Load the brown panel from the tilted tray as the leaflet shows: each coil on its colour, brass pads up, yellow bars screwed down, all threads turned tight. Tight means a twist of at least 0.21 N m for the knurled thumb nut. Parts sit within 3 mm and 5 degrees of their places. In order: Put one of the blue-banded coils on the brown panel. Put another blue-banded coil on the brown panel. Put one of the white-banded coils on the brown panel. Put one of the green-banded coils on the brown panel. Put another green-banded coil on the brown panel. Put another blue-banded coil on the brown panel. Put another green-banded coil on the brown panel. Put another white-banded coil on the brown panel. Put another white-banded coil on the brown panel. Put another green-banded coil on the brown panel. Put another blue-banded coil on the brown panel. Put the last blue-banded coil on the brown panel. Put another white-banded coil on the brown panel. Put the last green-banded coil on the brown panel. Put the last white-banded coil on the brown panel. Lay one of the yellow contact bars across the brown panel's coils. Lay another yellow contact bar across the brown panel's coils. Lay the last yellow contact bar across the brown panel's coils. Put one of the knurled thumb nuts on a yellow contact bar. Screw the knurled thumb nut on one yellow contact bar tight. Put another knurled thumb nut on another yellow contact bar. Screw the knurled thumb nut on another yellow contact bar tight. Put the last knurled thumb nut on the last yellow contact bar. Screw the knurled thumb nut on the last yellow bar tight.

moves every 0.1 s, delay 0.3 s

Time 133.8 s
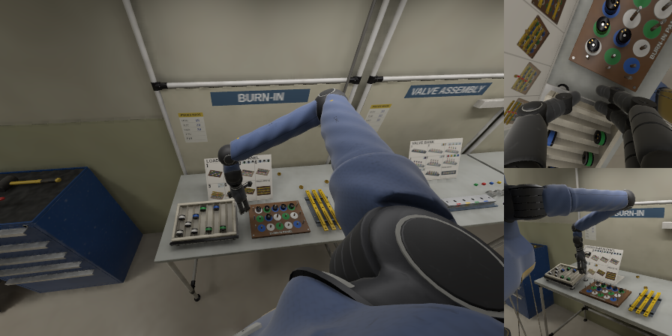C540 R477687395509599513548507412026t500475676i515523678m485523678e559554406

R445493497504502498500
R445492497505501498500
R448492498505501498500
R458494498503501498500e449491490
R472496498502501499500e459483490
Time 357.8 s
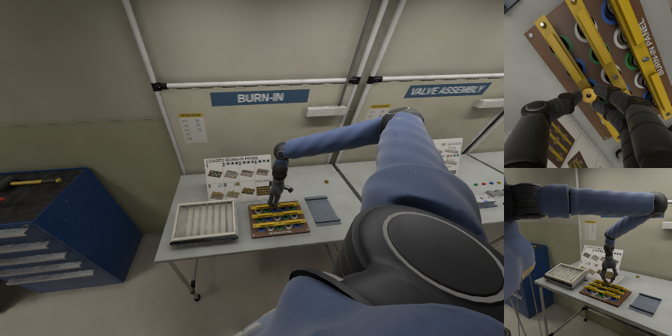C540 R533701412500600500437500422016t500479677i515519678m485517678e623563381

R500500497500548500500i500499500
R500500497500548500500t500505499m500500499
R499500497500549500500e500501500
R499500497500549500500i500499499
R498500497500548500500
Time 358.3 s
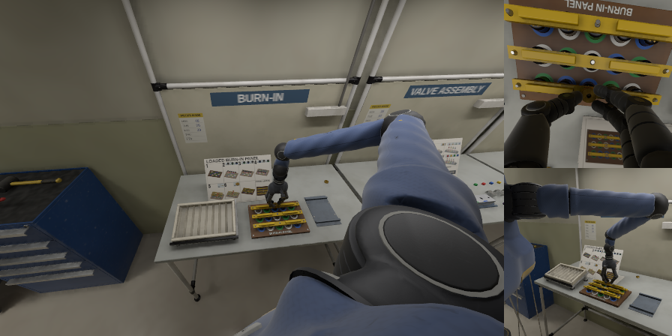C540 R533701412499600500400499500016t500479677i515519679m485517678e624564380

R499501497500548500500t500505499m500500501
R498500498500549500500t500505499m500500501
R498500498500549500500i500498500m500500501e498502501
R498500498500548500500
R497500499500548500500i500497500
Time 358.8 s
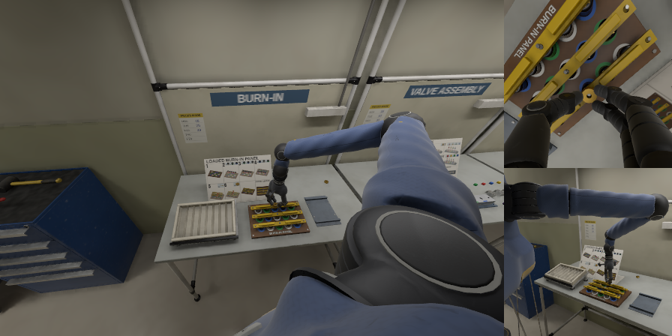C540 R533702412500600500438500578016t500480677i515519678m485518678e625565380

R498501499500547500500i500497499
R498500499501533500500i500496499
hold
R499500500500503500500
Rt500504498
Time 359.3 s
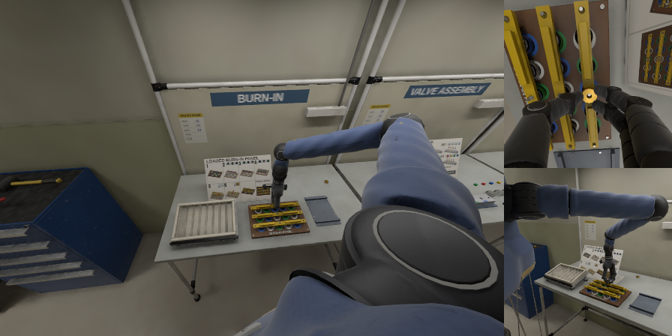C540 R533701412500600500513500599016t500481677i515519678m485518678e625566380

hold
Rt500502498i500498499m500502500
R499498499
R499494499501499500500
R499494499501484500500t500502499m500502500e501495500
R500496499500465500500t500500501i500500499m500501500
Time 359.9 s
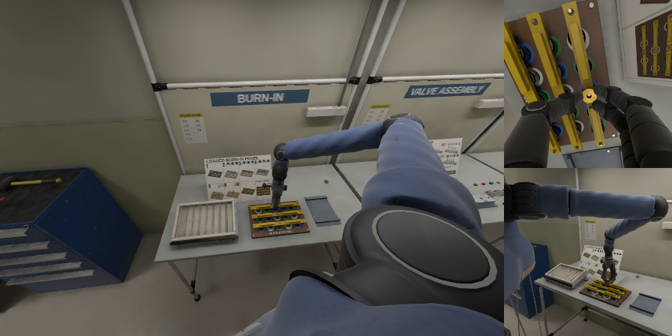C540 R533701412500600500516500599016t500480676i515519678m485519678e625566380

R500498498500455500500t500497501i500502500
R501498498500453500500t500497501
R501498499500452501500i500502501
R500498499500452501500e498497501
R500499499500452500500
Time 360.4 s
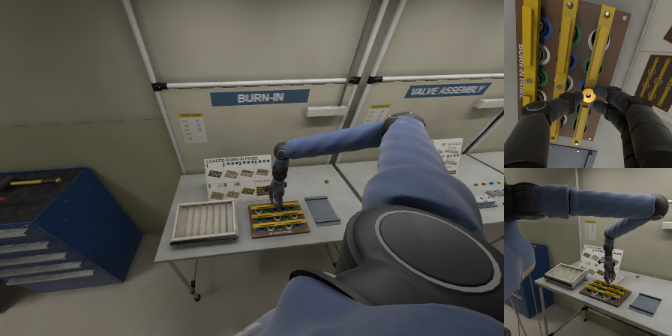C540 R533700411500600501457499590018t500480676i515519677m485520678e625565379

R499498499500452500500
R500499499500453500500
R500498499500453500500e499499501
R500498499500452500500
R499498499500452500500e498497502
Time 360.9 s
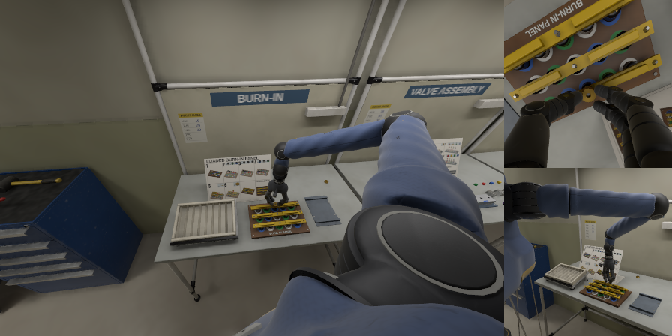C540 R533700412499600500402499522019t500479676i515520678m485520678e625564380

R499499499500453500500
R499498499500453501500
R500499499500452500500
R500499499500452500500e498497502
R499498499500453500500
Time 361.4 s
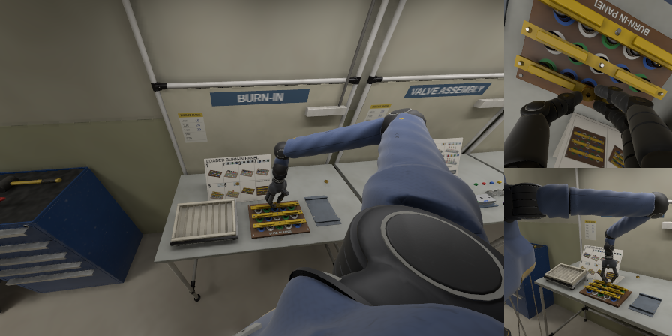C540 R533700412499600500422499438019t500479676i515520678m485520678e624563380

R499498499500453500500
R500499498500452500500e497499502
R500499498500452501500
R499498498500453501500
R499498498500453500500e498497502
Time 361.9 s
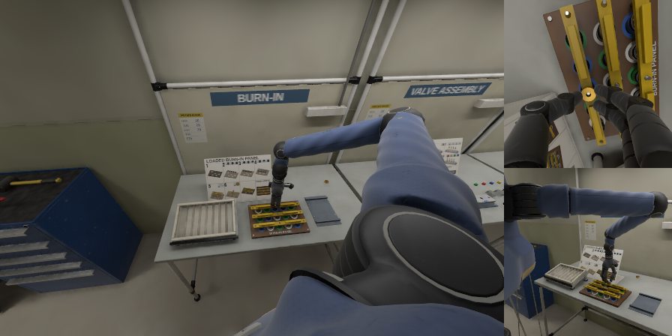C540 R533700412500600499499499400019t500479676i515520678m485520678e623561381

R499498499500452500500t500501500i500498500m500498500
R499498499500452500500t500502499i500498499
R499498498500453501500t500501500i500498500e499496501
R499498498500453501500t500502499i500498499m500498499
R500498498500452501500t500505499i500496499m500496499
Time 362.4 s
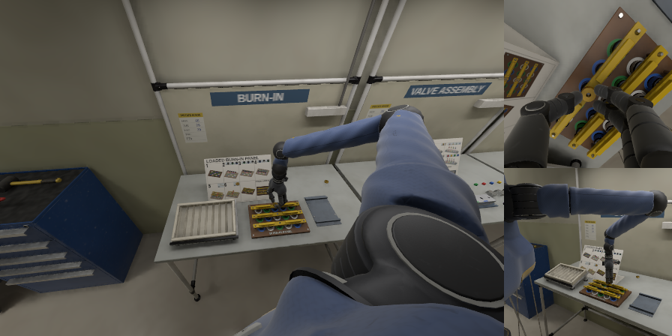C540 R533700412501600499578499437017t500480676i515519678m485519678e622560382

R500499497500452500500t500500501i500499500m500499500
R500499498500453500500t500502499i500498499m500497499e500496501
R499499498500453501500t500498501i500502501m500502501
R499498498500452501500t500498501
R500498498500452500500
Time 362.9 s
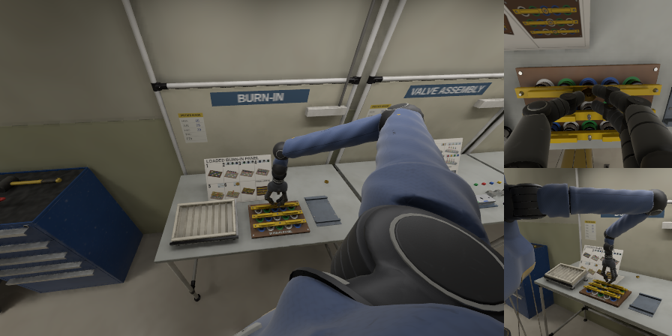C540 R533700412501600500598499521012t500482676i515516677m485517677e621559383

R500498498500465500500
R500499498500484500500
Re499498501
hold
hold
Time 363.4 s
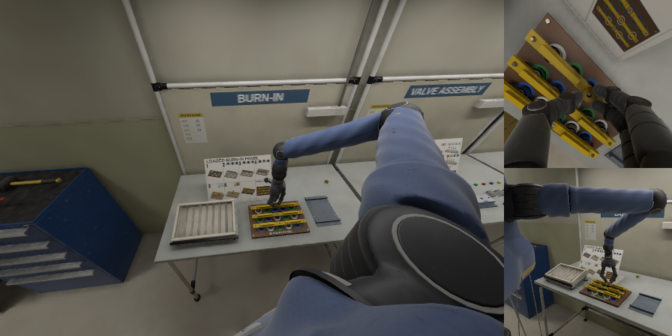C540 R533700412501600500563500578015t500481677i515518678m485518678e621558383

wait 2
R500501499
R500504499500503500500
R500503499501520500500
R500501499501538500500
R500501499500546500500e500502500
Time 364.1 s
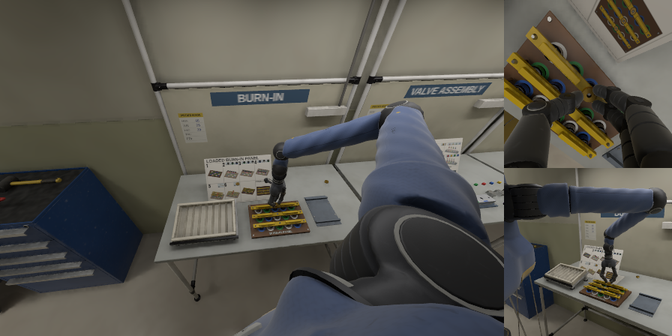C540 R533701412501600500564500577015t500481677i515518678m485518678e621558383

R500501499500548500500m500499500
R500501499500549499500
R500501499500549499500
R500501499500548499500i500501500
R501501499500548499500m500499499e500504500
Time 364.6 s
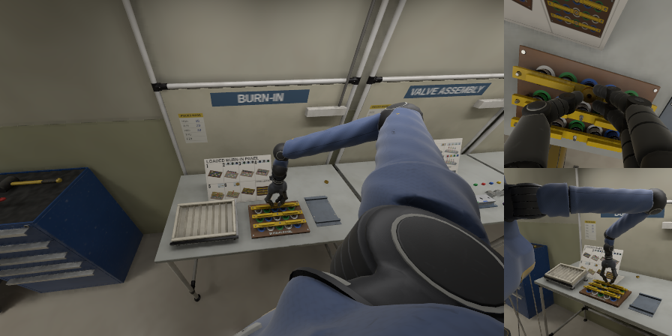C540 R533701412500600500599500516015t500480676i515518678m485519678e621559383

R501501499500549499500
R501500498500549499500
R501501498500548499500e502502499
R501501498500548499500
R501501498500549499500
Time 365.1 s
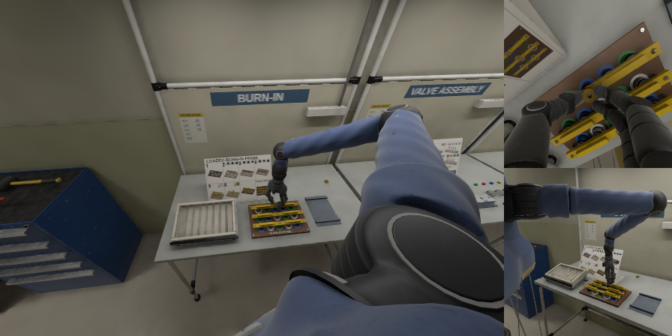C540 R533701412500600499574499433016t500480676i515518678m485518678e622561382

R501501498500549499500e502502499
R501500498500549500500t500501500
R501501498500548500500
R502501498500548499500
R501500497500549499500i500499501e500501500
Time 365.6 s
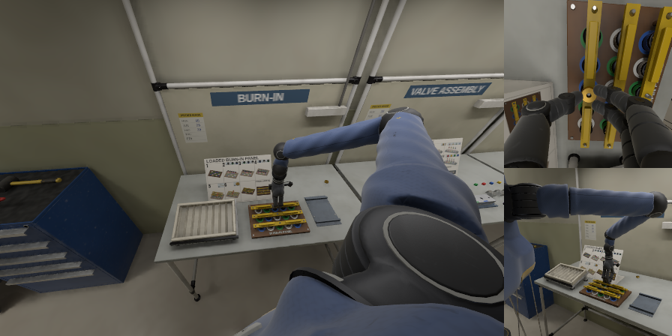C540 R533701412500600500494500400016t500480677i515518678m485518678e623562381

R501501497500549500500
R500501497500548500500t500502500
R501501497499548500500
R500501497499549500500
R500501497500549500500e499503500
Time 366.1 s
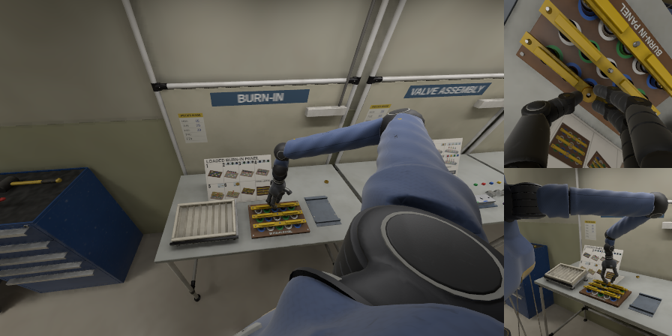C540 R533702412499600500418500442016t500480677i515518679m485518678e624563380

R499501497500548500500m500500501
R499501497500548500500i500499499
R499501497500549500500
R499501497500549500500e498501501
R498501498500548500500t500503500
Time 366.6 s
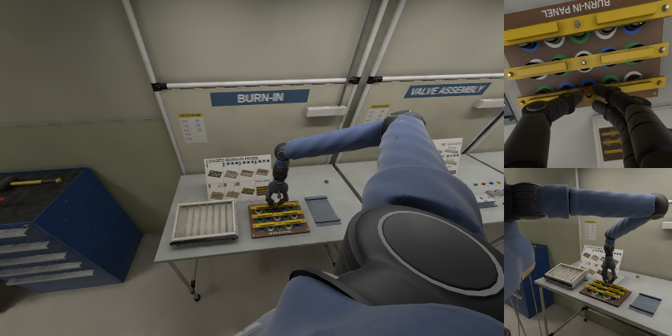C540 R533701412499600500404499527016t500480677i515518679m485518678e625565380

R498500498500548500500
R498501498500548500500m500500499
R498501499500548500500
R498501499501547500500t500502499
R499501499501533500500i500498499m500499500e498500501
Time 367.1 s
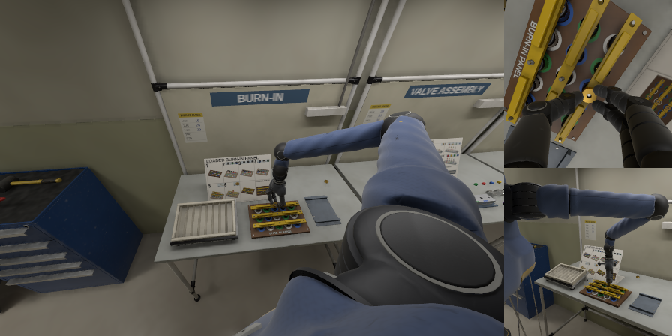C540 R533701412500600500461500592016t500481677i515519678m485518679e625566380

R499500499500514500500
hold
hold
R499497499501500500500t500500499i500499500m500501500
R499494499501497500500t500499500i500500499
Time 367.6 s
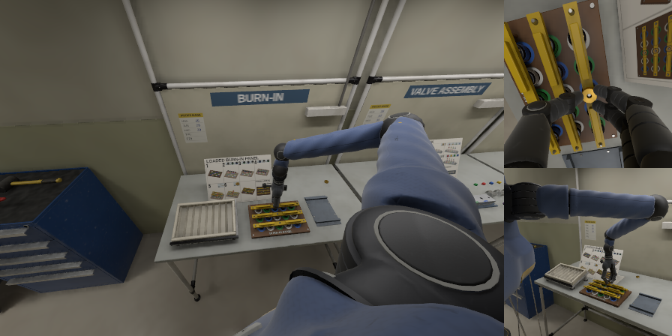C540 R533701412500600500516500599016t500481677i515519678m485519678e625566380

R500494499500480500500
R500496499500462500500t500499500i500502500m500501500
R500498499500454500500t500498500
R500498499500453501500
R500498499500452501500e500498500
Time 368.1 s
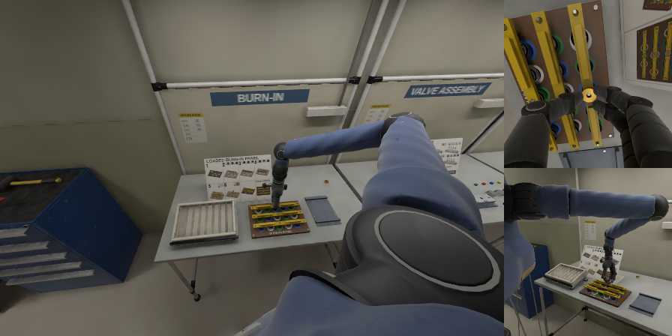C540 R533700411500600500496500600016t500480676i515518677m485519678e625565380

R501499499500452500500
R500499499500453500500
R500499498500453500500e499498501
R500498499500452501500
R499498499500452501500
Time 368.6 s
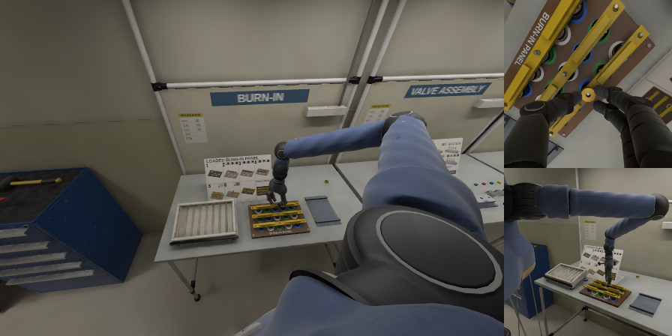C540 R533700412500600500420500559019t500478676i515520678m485520678e625565380

R500499499500452500500
R500498499500452500500e498496502
R499498499500453500500
R499498499500453501500
R500499499500452501500
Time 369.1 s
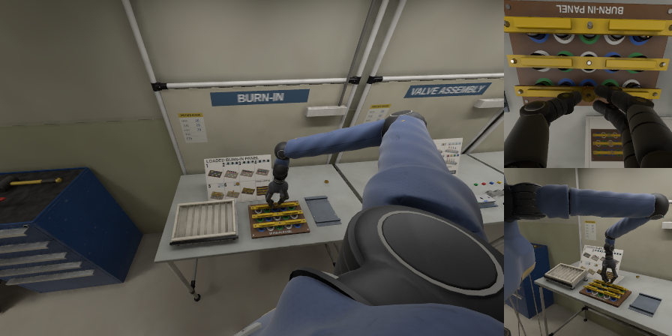C540 R533700412500600500403499474019t500478676i515520678m485520678e625563380

R500498499501452500500e497498502
R499498499501453500500
R499498499500453500500
R500499499500452500500
R499499499500452501500e497498502
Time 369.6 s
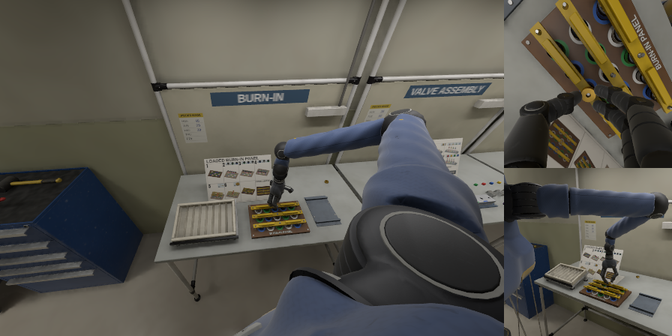C540 R533700412500600500460500409019t500478676i515520678m485520678e624562381

R499499498500453501500
R499498498500453500500
R499498498500452500500t500502500i500498500m500498500e498497502
R499498499500452501500t500502499i500499500m500498499
R499498498500452501500t500502500i500498500m500498500
